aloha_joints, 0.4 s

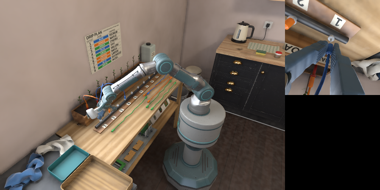R joints -29 45 75 -19 39 47, 713 318 90, 41 -1 -91, 8 100 3, 12. Torso joints 92. Base. Camera 170 1177 1001, 21 -78 -60, -97 -25 -1
[-0.505, 0.792, 1.314, -0.334, 0.683, 0.813, 0.14, 0.092, 0.000, 0.000, 0.000]

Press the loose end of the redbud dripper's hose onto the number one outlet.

[-0.499, 0.798, 1.331, -0.336, 0.650, 0.819, 0.00, 0.092, 0.000, 0.000, 0.000]
